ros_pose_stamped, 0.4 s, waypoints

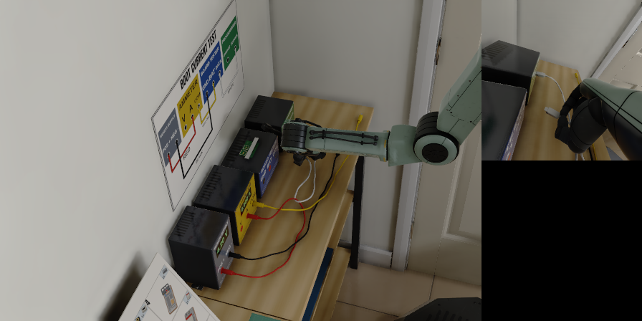R 595 -31 42, 25 -5 -97, -18 -98 0, 0, tips 22 50 129, 25 67 130, 8 54 78, -14 51 69. Base. Camera -58 1184 1389, 42 -58 -70, -85 -51 -8
pose: {position: {x: 0.5955, y: -0.0307, z: 0.0418}, orientation: {x: 0.988, y: -0.089, z: 0.126, w: 0.013}}
gripper: {position: 0.0000}
thumb: {thumb_x: 0.0218, thumb_y: 0.0502, thumb_z: 0.1287}
index: {index_x: 0.0245, index_y: 0.0674, index_z: 0.1304}
middle: {middle_x: 0.0084, middle_y: 0.0536, middle_z: 0.0783}
ring: {ring_x: -0.0136, ring_y: 0.0507, ring_z: 0.0692}
base: {forward: 0.0000, left: 0.0000, turn_left: 0.000}

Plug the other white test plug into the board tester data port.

pose: {position: {x: 0.5837, y: -0.0255, z: 0.0457}, orientation: {x: 0.991, y: 0.055, z: 0.120, w: -0.005}}
thumb: {thumb_x: 0.0258, thumb_y: 0.0702, thumb_z: 0.1157}
index: {index_x: 0.0286, index_y: 0.0490, index_z: 0.1185}
middle: {middle_x: 0.0084, middle_y: 0.0538, middle_z: 0.0776}
ring: {ring_x: -0.0136, ring_y: 0.0503, ring_z: 0.0685}
base: {forward: 0.0002, left: 0.0000, turn_left: 0.001}
